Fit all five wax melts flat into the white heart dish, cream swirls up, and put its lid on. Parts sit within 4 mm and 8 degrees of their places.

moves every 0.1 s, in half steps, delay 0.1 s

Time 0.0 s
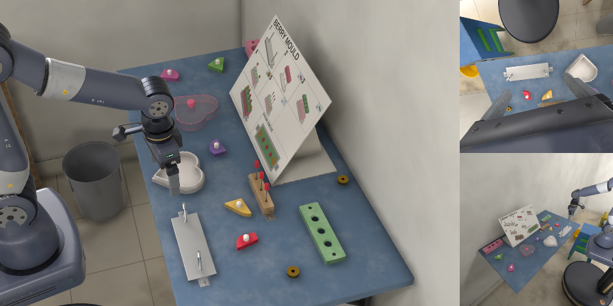C545 R454762493501600500457500590110e386658472

hold
B502503500
B507510500
R500500502 B513519500
B520528500
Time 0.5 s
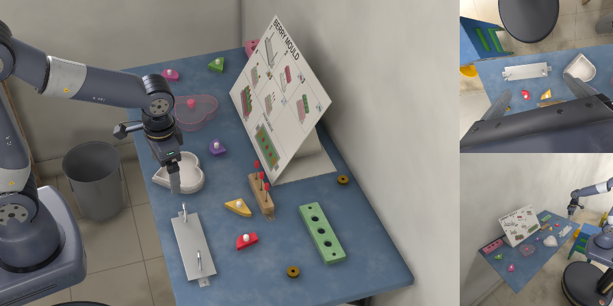C545 R456762500501600500457500590110e387658477

B526536500
B531543500
B533547500
B536551500
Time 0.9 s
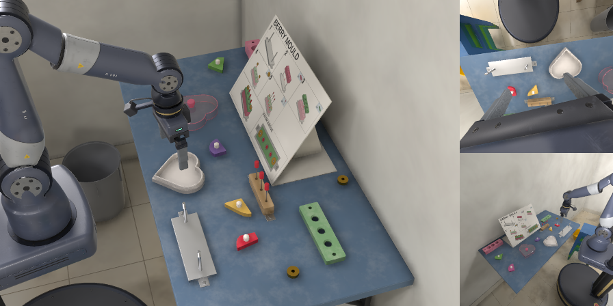C545 R459762520501600500457500590110e391658499

B538553500
B537552500
B536551500
B533547500
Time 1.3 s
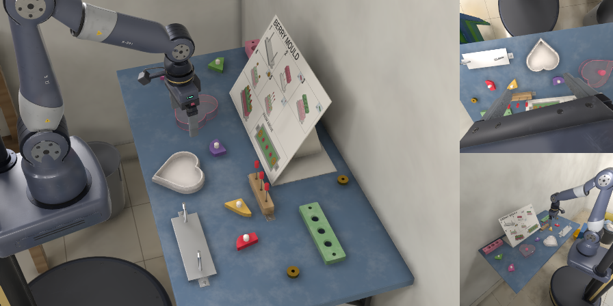C545 R464762549501600500457500590110e396658526

B529541500
B524535500
B519526500
B513518500
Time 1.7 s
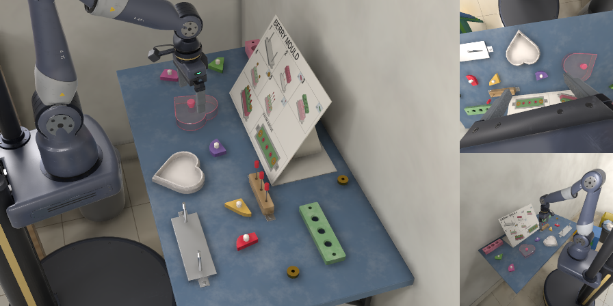C545 R467762568501600500457500590110e399658545

B505508500
hold
hold
hold
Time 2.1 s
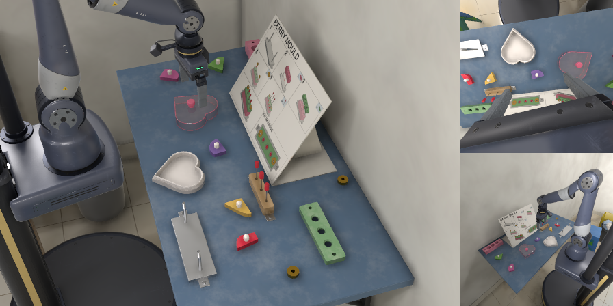C545 R467762569501600500457500590110e399658548

hold
R493508521500508500460
R484516545500516500460
R478526570500526500460
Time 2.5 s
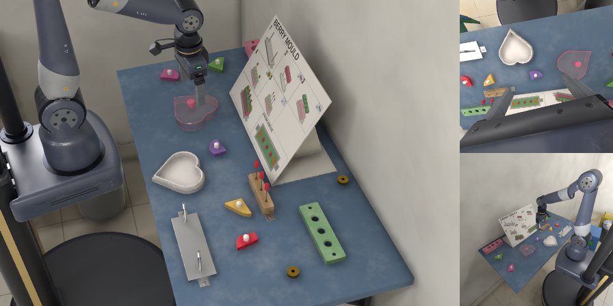C545 R466764575501600500462500593096e400658549

R473534589500538500460
R470538598500544500460
R469538602500548500460
R469538602502552500460
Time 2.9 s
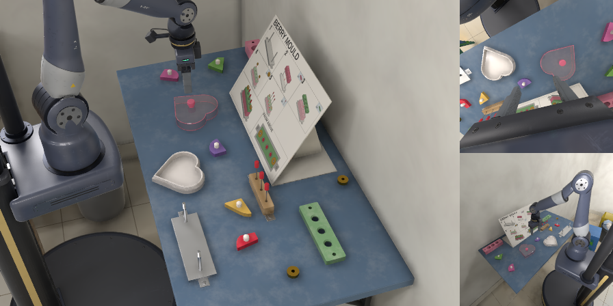C545 R459772596501600499494501600060e406660558

R469538604502554500464
R469538604502554500500
R469538604502554500500
R469536602502556500500
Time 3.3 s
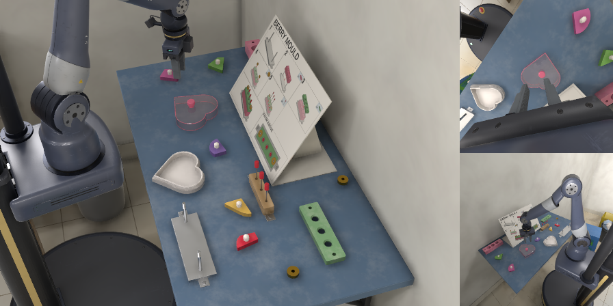C545 R452781619500600499534501594024e411665572

R469538604502556500500
R469538604502554500500
R469538604502552500500
R471540601502548500500
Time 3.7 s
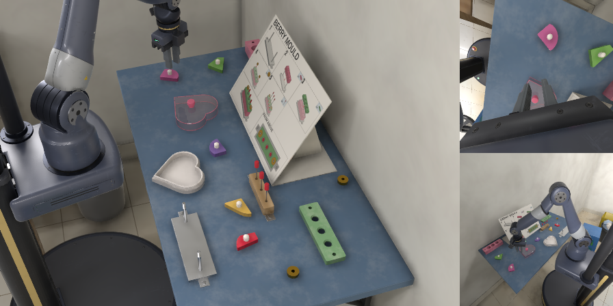C545 R445790644500600499572500570024e413673588

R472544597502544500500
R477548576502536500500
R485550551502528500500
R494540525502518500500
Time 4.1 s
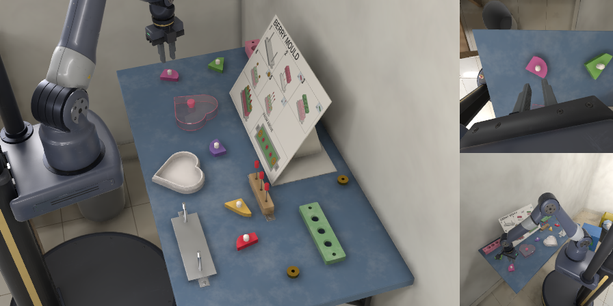C545 R440800659500600499586500551024e413684602

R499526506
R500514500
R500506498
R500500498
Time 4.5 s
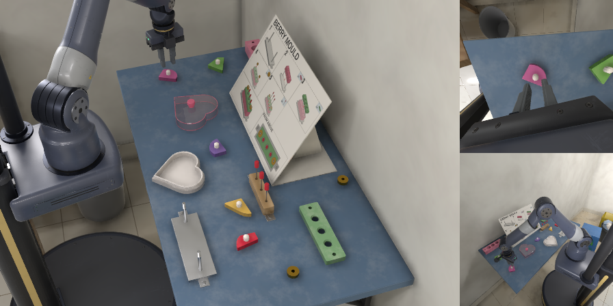C545 R440804660500600500587500548024e414687605

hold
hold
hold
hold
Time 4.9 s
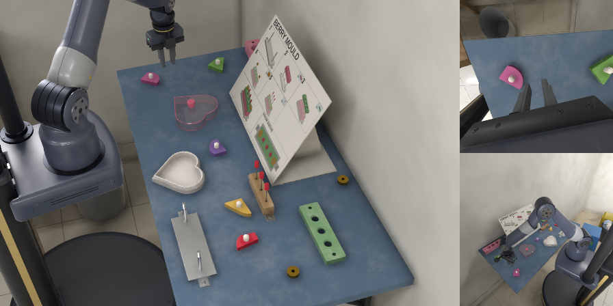C545 R440804660500600500587500549024e414687605

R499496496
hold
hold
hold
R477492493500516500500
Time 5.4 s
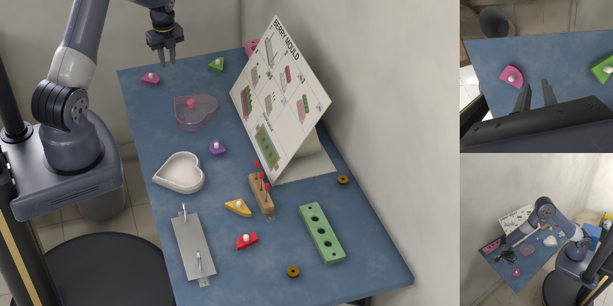C545 R440804659500600500588500547024e414686604

R454488489500534500500
R441488485500544500500
R441494485500544500500
R458502490500532500500
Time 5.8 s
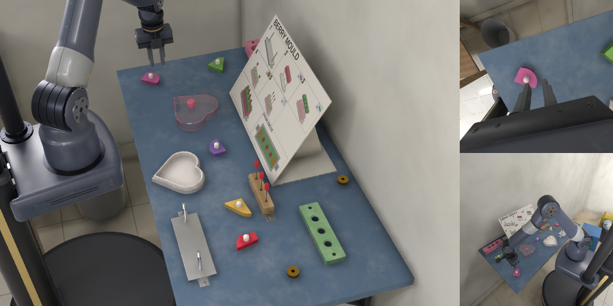C545 R427802657500600500598500518024e408682602

R477508493500520500500
R491510495
R498506498
R500502498500500500500
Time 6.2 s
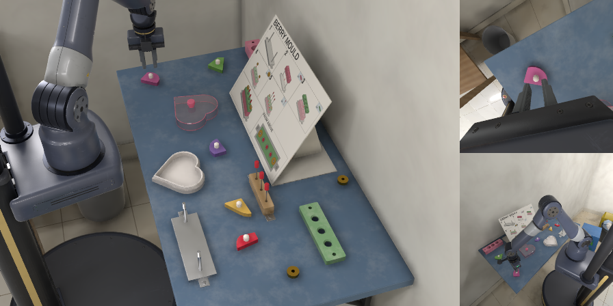C545 R426804657500600500599500512024e407682603

hold
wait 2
R500518500
R500536500
R500538498
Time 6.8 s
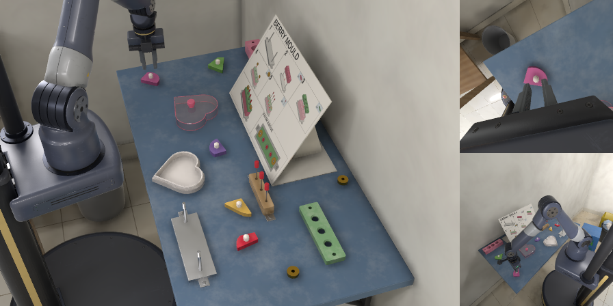C545 R426807657500600500599500512024e407685605

R500530498
R500518498
R500508498
hold
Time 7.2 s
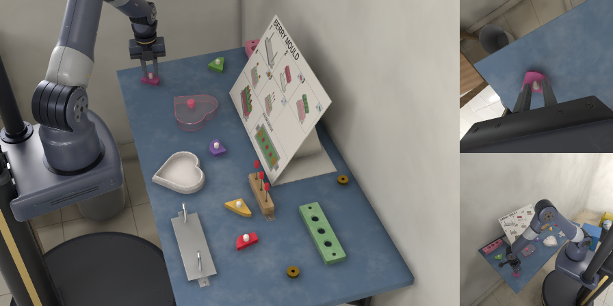C545 R426813657500600500599500512024e408687608

hold
hold
R500498498500500500476
hold
hold
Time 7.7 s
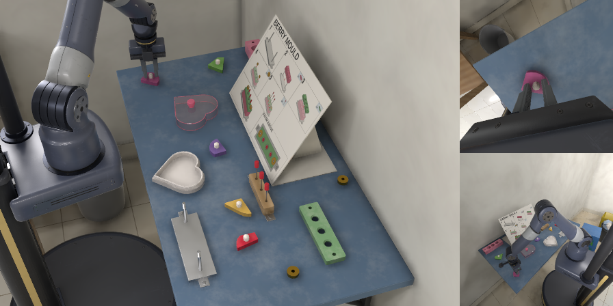C545 R426813657500600500599500512015e408687608

hold
hold
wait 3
R501476496500502500500
R504452485500504500500
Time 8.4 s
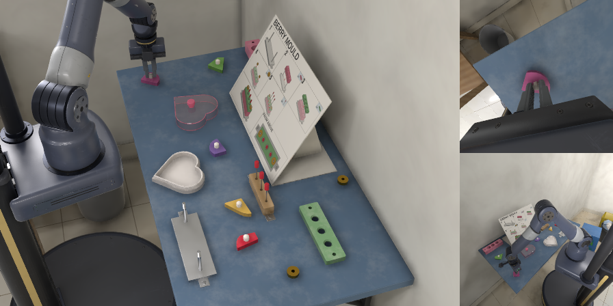C545 R426813657500600500599500512013e408686607

R514448455500506500500
R525458425500510500500
R534472402500514500500
R536482389500516500500
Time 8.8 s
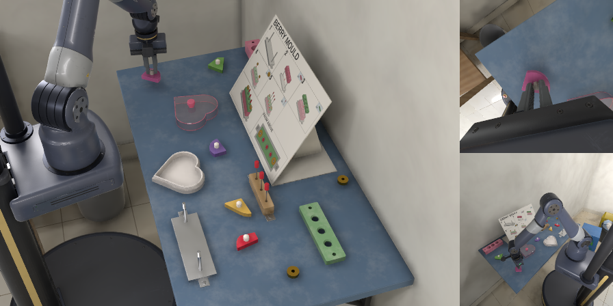C545 R430803645500600500600500506013e409677595

R537486385500518500500
R537488385500518500500
R537488385498518500500
R539488385498520500500
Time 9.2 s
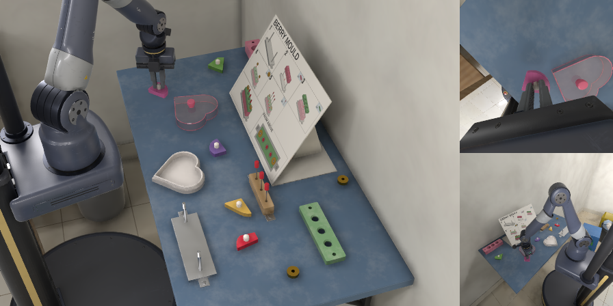C545 R438800620500600501600500492013e413669580

R539488385498520498500
R537488385498520498500
R537488385500520500500
R539488385500520500500
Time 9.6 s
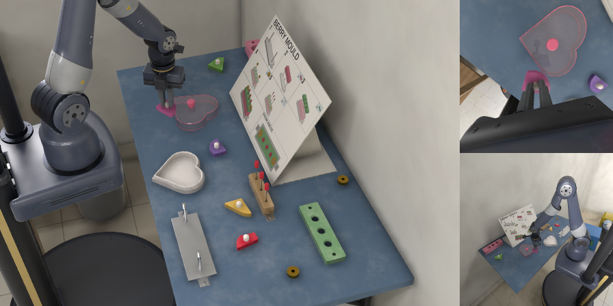C545 R446797595500600501597500476013e415665566

R540488387498518498500
R539488385498518498500
R540488387498518500500
R540488387498518500500
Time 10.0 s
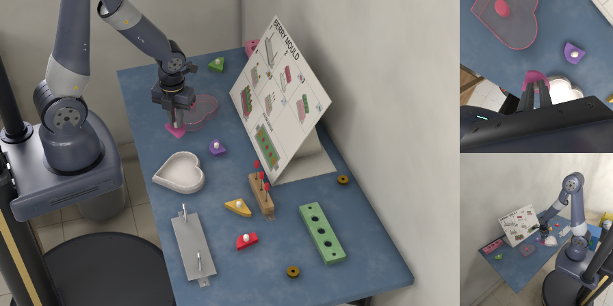C545 R455795570500600501593501463013e416663553

R540490387498516498500
R537498395498514498500
R530518419498512500500
R520540446498508500500
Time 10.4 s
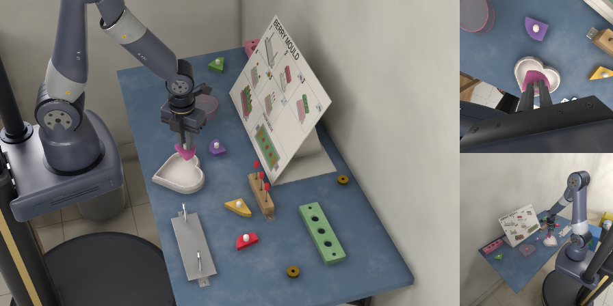C545 R463794546500600501588500452013e420664544

R510550474
R505548491
R500528500
R500508500
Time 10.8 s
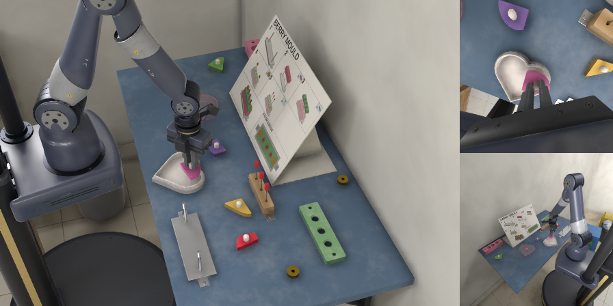C545 R465804541500600500586500450013e430669542

hold
hold
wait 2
R500500502
hold
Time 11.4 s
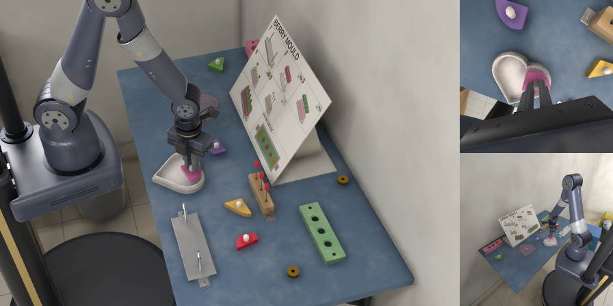C545 R465805542500600500586500450013e431669543

hold
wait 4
R498508500500502500500
R496516499
R498516498
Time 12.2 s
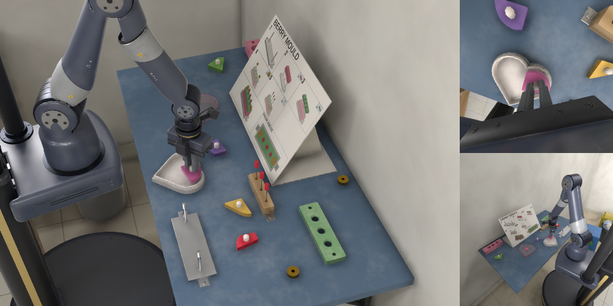C545 R464807542500600500586500449013e432670543

R500514500
R500514500
R498516500
R498514498
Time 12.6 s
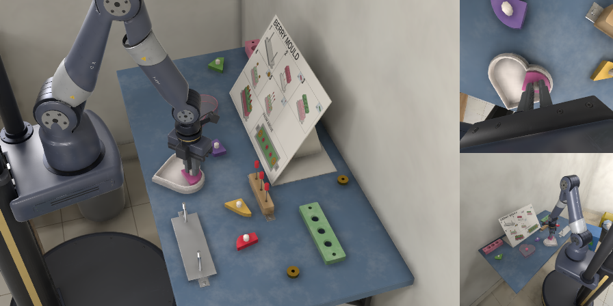C545 R464810542500600500586500449013e436672543

R500512500
hold
R500504500
hold
hold
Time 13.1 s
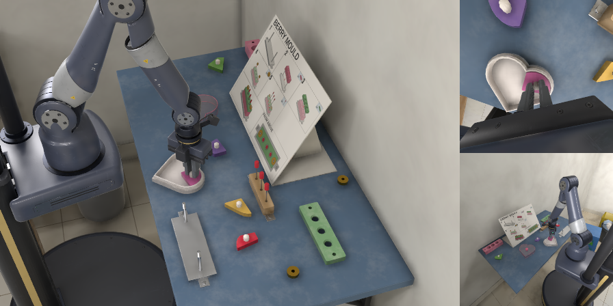C545 R464811542500600500586500449013e437673542

R500504500500500500511
hold
hold
hold
hold
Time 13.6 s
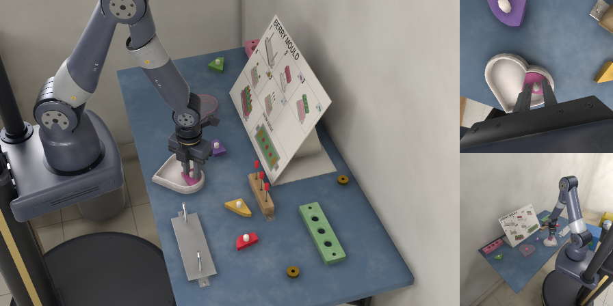C545 R464812542500600500586500449024e438673543

hold
R500474498500502500500
R503450495500506500500
R521444481500516500500
R547452463500526500500
